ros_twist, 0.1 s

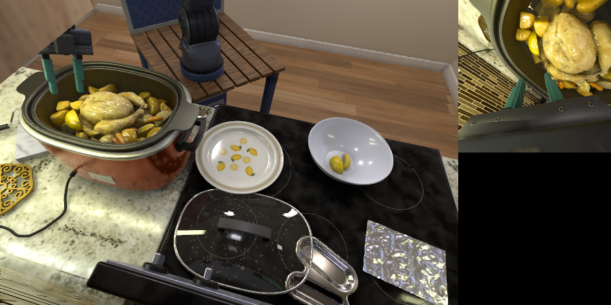R 481 -571 253, 32 -32 -89, -12 92 -37, 40. Camera 1030 -493 629, -48 32 -82, 51 86 4

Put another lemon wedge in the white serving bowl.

twist: {linear: {x: -0.018, y: -0.052, z: -0.134}, angular: {x: 0.52, y: 0.28, z: -0.09}}
gripper: {position: 0.040}
